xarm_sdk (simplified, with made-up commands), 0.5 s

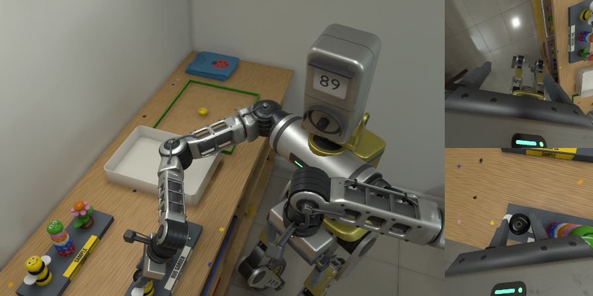R 577 -117 128, 42 -28 -87, -56 -83 0, 43. L 359 186 400, 0 0 -100, 0 -100 0, 110. Base. Camera 707 410 1069, -44 -58 -69, -80 61 1
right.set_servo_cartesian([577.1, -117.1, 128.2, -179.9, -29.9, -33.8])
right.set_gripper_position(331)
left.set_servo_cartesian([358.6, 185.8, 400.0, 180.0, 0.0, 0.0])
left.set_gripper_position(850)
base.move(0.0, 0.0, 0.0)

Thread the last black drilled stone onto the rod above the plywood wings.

right.set_servo_cartesian([576.6, -116.7, 104.9, -179.9, -29.9, -33.8])
right.set_gripper_position(270)
